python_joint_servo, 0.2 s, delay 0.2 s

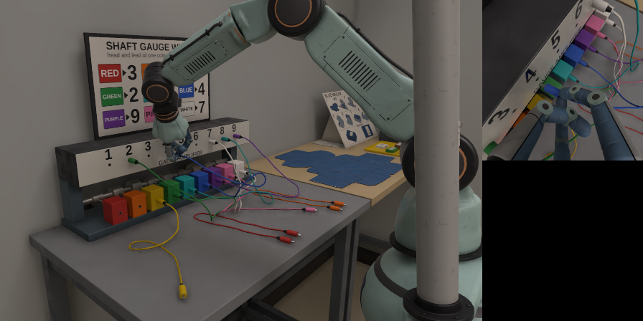R joints -20 33 81 -44 57 -139, 612 75 1027, 33 -46 -82, -94 -13 -31, 13, tips 0 28 100, 6 -1 141, -9 3 143. Torso joints 272. Base. Camera -174 737 1295, 62 -74 -27, -77 -64 1
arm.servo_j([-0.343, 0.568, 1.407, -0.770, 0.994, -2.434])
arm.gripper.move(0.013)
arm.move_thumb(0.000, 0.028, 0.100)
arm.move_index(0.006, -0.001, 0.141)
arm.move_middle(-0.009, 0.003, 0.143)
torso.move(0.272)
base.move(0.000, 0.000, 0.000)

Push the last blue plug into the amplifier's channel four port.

arm.servo_j([-0.339, 0.587, 1.369, -0.760, 1.005, -2.454])
arm.gripper.move(0.000)
arm.move_thumb(0.000, 0.027, 0.100)
arm.move_index(-0.006, -0.001, 0.134)
arm.move_middle(0.003, -0.001, 0.136)
